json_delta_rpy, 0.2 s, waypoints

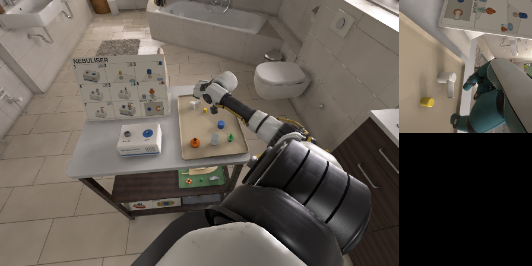R 485 -566 108, 22 -47 -86, 90 43 0, 27, tips 15 18 125, 15 76 125, 6 44 74, -10 40 66, -21 39 60. Base. Head -47 52. Camera 42 -61 700, 42 -45 -79, -73 -68 0

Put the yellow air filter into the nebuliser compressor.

{"arm": {"position": {"x": -0.4, "y": -2.3, "z": -1.0}, "rotation": {"roll": 0.0, "pitch": 0.1, "yaw": -0.2}, "grip": 0.27, "thumb": {"thumb_x": 0.1, "thumb_y": 2.5, "thumb_z": 0.0}, "index": {"index_x": -0.1, "index_y": -2.4, "index_z": 0.0}, "middle": {"middle_x": -0.1, "middle_y": 0.0, "middle_z": 0.1}, "ring": {"ring_x": -0.1, "ring_y": -0.6, "ring_z": 0.0}, "little": {"little_x": 0.6, "little_y": 0.1, "little_z": -0.4}}, "base": {"forward": 0.1, "left": 0.2, "turn_left": 0.1}}
